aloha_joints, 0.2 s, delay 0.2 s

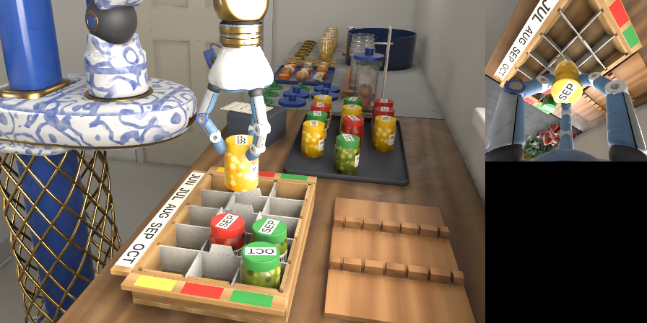R joints 27 39 -24 84 17 62 -70, 448 -357 168, 0 0 -100, 96 27 0, 42, tips 0 -29 146, 26 15 146, -25 15 146. Torso joints 581. Base. Camera 612 -1012 427, -22 89 -39, 97 24 0
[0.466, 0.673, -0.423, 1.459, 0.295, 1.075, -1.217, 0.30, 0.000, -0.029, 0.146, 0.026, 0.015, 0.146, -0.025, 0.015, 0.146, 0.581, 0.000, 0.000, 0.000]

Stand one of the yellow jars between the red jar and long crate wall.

[0.652, 0.735, -0.415, 1.372, 0.303, 1.096, -1.378, 0.20, 0.000, -0.012, 0.140, 0.005, 0.003, 0.137, -0.005, 0.003, 0.137, 0.581, 0.000, 0.000, 0.000]
